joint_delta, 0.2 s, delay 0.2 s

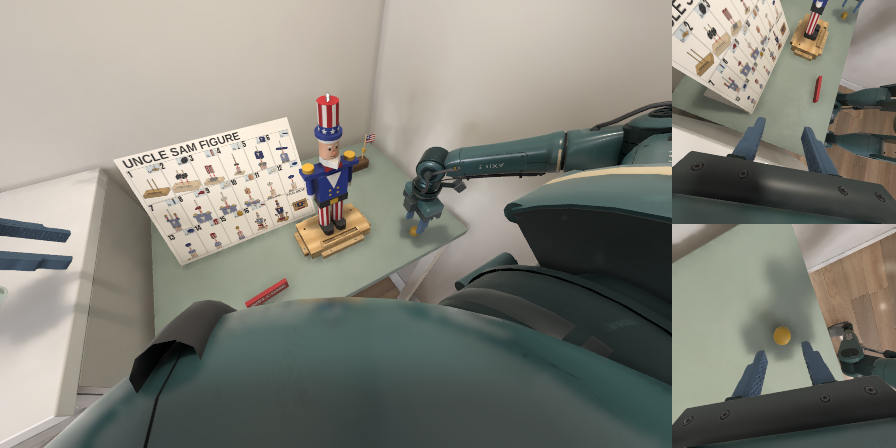R joints 84 81 -114 107 -105 65 132, 348 -440 59, -2 -8 -100, -98 19 1, 48. L joints 115 67 -116 102 -53 63 -56, 461 250 283, 10 -56 -82, -99 -16 -1, 51. Torso joints 394. Base. Head -29 52. Camera 95 -36 575, 54 -30 -78, -48 -88 0

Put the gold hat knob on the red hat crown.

R487516503477545453449500 B500500500
